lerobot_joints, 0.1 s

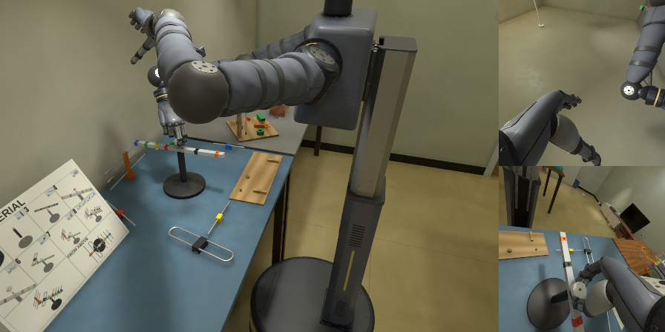R joints 63 -2 -61 50 87 -94 -89, 521 61 200, 0 -3 -100, -71 71 -2, 24, tips 15 25 124, 24 64 126, 6 64 125, -10 43 55, -22 42 51. L joints 117 70 -101 127 56 -26 10, 548 165 545, 79 -10 -61, -26 84 -48, 96, tips 15 12 123, 21 -106 124, 4 -106 125, -13 -107 122, -28 -104 102. Torso joints 830. Camera -51 993 792, 27 -79 -55, -95 -32 0
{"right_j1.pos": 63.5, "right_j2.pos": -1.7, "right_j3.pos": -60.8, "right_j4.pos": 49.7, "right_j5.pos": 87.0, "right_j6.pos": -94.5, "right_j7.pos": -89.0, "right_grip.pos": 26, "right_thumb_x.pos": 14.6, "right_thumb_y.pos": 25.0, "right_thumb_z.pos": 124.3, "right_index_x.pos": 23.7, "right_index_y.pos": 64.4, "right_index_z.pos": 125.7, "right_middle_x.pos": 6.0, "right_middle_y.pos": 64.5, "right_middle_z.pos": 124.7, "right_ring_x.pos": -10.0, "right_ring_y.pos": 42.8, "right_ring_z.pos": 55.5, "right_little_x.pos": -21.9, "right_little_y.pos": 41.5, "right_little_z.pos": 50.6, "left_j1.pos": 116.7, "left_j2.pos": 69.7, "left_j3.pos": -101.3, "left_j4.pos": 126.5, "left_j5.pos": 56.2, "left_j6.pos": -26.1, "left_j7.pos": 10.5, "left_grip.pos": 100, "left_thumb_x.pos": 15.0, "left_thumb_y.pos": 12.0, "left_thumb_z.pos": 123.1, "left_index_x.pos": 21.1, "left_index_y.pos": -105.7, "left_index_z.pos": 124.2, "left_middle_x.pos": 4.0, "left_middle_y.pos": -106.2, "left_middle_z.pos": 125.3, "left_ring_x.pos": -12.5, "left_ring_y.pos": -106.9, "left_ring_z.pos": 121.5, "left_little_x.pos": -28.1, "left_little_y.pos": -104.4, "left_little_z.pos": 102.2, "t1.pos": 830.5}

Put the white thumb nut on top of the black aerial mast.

{"right_j1.pos": 64.2, "right_j2.pos": -1.6, "right_j3.pos": -63.4, "right_j4.pos": 49.0, "right_j5.pos": 88.6, "right_j6.pos": -93.1, "right_j7.pos": -89.1, "right_grip.pos": 10, "right_thumb_x.pos": 16.8, "right_thumb_y.pos": 45.1, "right_thumb_z.pos": 119.1, "right_index_x.pos": 21.8, "right_index_y.pos": 52.5, "right_index_z.pos": 121.9, "right_middle_x.pos": 5.9, "right_middle_y.pos": 56.6, "right_middle_z.pos": 121.8, "right_ring_x.pos": -10.5, "right_ring_y.pos": 42.5, "right_ring_z.pos": 56.0, "right_little_x.pos": -21.5, "right_little_y.pos": 41.5, "right_little_z.pos": 50.7, "left_j1.pos": 116.7, "left_j2.pos": 69.7, "left_j3.pos": -101.2, "left_j4.pos": 126.6, "left_j5.pos": 56.0, "left_j6.pos": -26.2, "left_j7.pos": 10.6, "left_grip.pos": 100, "left_thumb_x.pos": 15.0, "left_thumb_y.pos": 12.0, "left_thumb_z.pos": 123.1, "left_index_x.pos": 21.1, "left_index_y.pos": -105.6, "left_index_z.pos": 124.2, "left_middle_x.pos": 3.9, "left_middle_y.pos": -106.2, "left_middle_z.pos": 125.3, "left_ring_x.pos": -12.6, "left_ring_y.pos": -106.9, "left_ring_z.pos": 121.5, "left_little_x.pos": -28.2, "left_little_y.pos": -104.4, "left_little_z.pos": 102.2, "t1.pos": 830.8}
